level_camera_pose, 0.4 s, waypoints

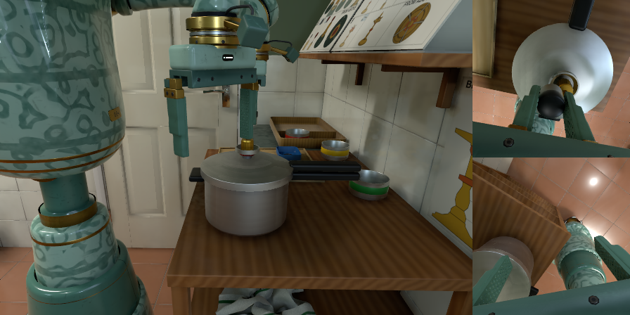R -26 112 397, 1 100 -1, -71 0 -71, 110. L 34 133 642, -1 100 1, 0 1 -100, 30. Base. Camera 1207, 0 33 94, 100 -1 0
R494528349501600499429500429110 L509533411499600501500501400030 B500500500

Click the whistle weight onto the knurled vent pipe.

L507533405499600500500500400021
